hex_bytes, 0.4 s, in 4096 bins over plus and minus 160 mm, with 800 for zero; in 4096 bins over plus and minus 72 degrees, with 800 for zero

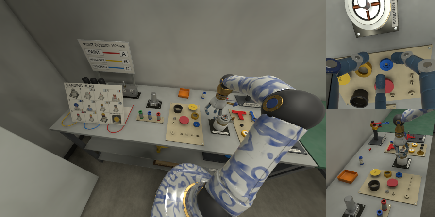R 332 558 468, 2 100 -1, -73 1 -68, 40, tips 0 -29 147, 24 14 146, -24 14 146. Base. Head 9 47. Camera 1563, 0 73 68, 100 0 0

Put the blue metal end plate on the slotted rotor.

5BBA39AD77F97EB9199F5800800800800800800800800800800800800800800
